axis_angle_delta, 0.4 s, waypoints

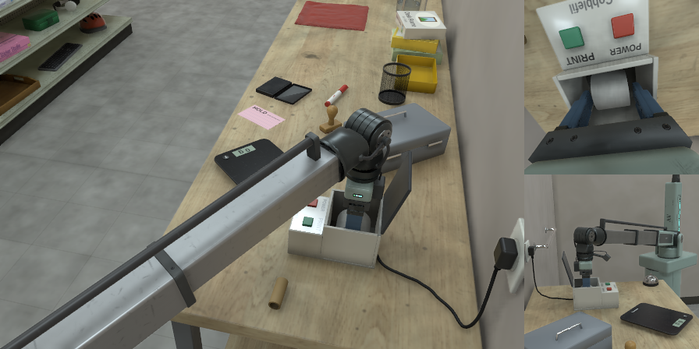R 412 -967 69, 0 0 -100, 84 -55 0, 72. Camera -209 -558 760, 74 -25 -62, -32 -95 0

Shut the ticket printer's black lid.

position: 0.0 0.0 4.6; rotation: -0.05 0.02 1.00 4.5
